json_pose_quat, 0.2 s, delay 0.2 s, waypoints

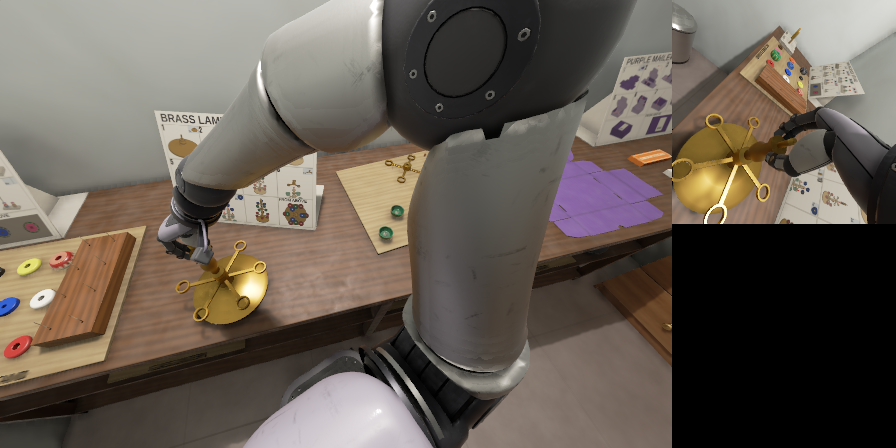R 424 81 182, 0 1 -100, 54 84 0, 21, tips 12 23 104, 20 57 105, 6 57 104, -8 35 48. Base. Head -31 54. Camera 113 -38 557, 51 -30 -81, -51 -86 0
{"arm": {"position": [0.424, 0.081, 0.182], "rotation": [0.001, -0.280, -0.960, -0.003], "gripper": 0.021, "thumb": [0.012, 0.023, 0.104], "index": [0.020, 0.057, 0.105], "middle": [0.006, 0.057, 0.104], "ring": [-0.008, 0.035, 0.048]}, "base": [0.000, 0.000, 0.000], "head": [-0.538, 0.941]}

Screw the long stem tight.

{"arm": {"position": [0.425, 0.081, 0.182], "rotation": [0.000, -0.279, -0.960, -0.002], "gripper": 0.007, "thumb": [0.014, 0.037, 0.100], "index": [0.019, 0.050, 0.103], "middle": [0.005, 0.051, 0.102]}}
